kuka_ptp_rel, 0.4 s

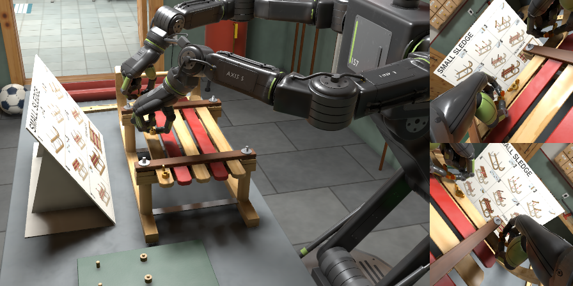R joints 89 35 -88 71 77 -56 19, 656 -182 156, 0 -1 -100, 94 35 -1, 2, tips 17 36 105, 18 62 107, 7 43 66, -10 40 59, -21 40 53. L joints 85 15 -82 65 64 -62 33, 654 25 157, -1 0 -100, -94 34 0, 4, tips 17 -33 107, 19 -58 108, 7 -45 63, -10 -42 56, -22 -42 51. Torso joints 398. Base. Camera 796 1018 703, -25 -83 -49, -96 26 4

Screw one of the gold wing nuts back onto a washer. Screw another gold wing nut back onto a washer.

R: PTP_REL {A1 3.53, A2 2.83, A3 -0.94, A4 7.25, A5 -0.02, A6 -2.86, A7 4.70}
R: GRIP(0.0)
R: SET_index({index_x 0.6, index_y -1.2, index_z 0.2})
R: SET_middle({middle_x 0.0, middle_y 1.1, middle_z -1.9})
R: SET_ring({ring_x -0.4, ring_y 0.8, ring_z -1.1})
R: SET_little({little_x -0.3, little_y 0.9, little_z -1.3})
L: PTP_REL {A1 2.18, A2 5.60, A3 0.63, A4 10.02, A5 0.62, A6 -4.04, A7 3.74}
L: GRIP(0.0)
